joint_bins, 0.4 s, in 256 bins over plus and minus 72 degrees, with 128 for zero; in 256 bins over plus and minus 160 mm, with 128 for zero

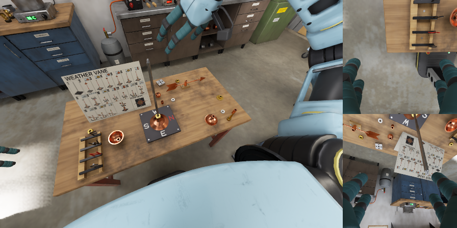R joints 109 59 -67 119 96 -90 -52, 453 -165 517, 54 25 -80, -43 90 -1, 94, tips 18 -55 131, 19 55 132, -19 55 131, -19 -55 131. L joints 117 100 -99 117 -87 107 -73, 341 452 330, 0 0 -100, 0 -100 0, 112, tips 19 66 131, 19 -66 131, -19 -66 131, -19 66 131. Torso joints 686. Base. Camera 118 -23 672, 51 -18 -84, -34 -94 0

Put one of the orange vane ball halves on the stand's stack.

130 100 123 117 127 135 127 214 128 128 128 128 128 128 128 128 128 128 128 128 128 128 128 128 128 128 128 255 128 128 128 128 128 128 128 128 128 128 128 128 128 128 128 128
